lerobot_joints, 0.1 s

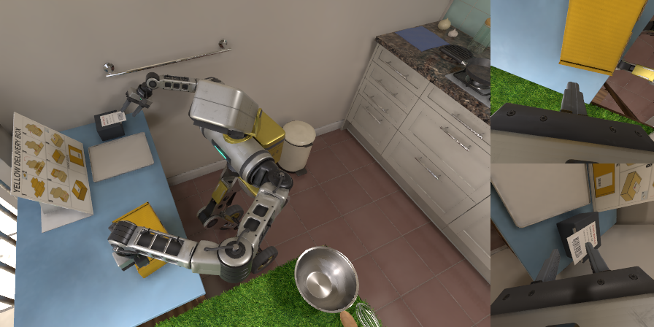R joints 120 141 -104 114 80 -59 -103, 250 -607 109, 69 -19 -70, 68 -16 72, 49. L joints 107 29 -102 84 105 -88 -37, 497 132 164, 0 0 -100, -100 0 0, 0. Torso joints 348. Base. Camera 438 530 1057, -38 -46 -80, -80 61 3
{"right_j1.pos": 119.7, "right_j2.pos": 140.8, "right_j3.pos": -103.7, "right_j4.pos": 114.2, "right_j5.pos": 80.1, "right_j6.pos": -59.2, "right_j7.pos": -103.5, "right_grip.pos": 45, "left_j1.pos": 107.0, "left_j2.pos": 29.5, "left_j3.pos": -102.0, "left_j4.pos": 84.5, "left_j5.pos": 105.0, "left_j6.pos": -87.9, "left_j7.pos": -37.0, "left_grip.pos": 0, "t1.pos": 348.4, "forward.pos": 0.0, "left.pos": 0.0, "turn_left.pos": 0.0}

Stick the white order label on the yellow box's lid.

{"right_j1.pos": 120.0, "right_j2.pos": 140.0, "right_j3.pos": -104.7, "right_j4.pos": 113.6, "right_j5.pos": 79.5, "right_j6.pos": -58.6, "right_j7.pos": -103.1, "right_grip.pos": 45, "left_j1.pos": 107.0, "left_j2.pos": 29.5, "left_j3.pos": -102.0, "left_j4.pos": 84.4, "left_j5.pos": 105.0, "left_j6.pos": -87.8, "left_j7.pos": -37.0, "left_grip.pos": 0, "t1.pos": 348.4, "forward.pos": 0.0, "left.pos": 0.0, "turn_left.pos": 0.0}
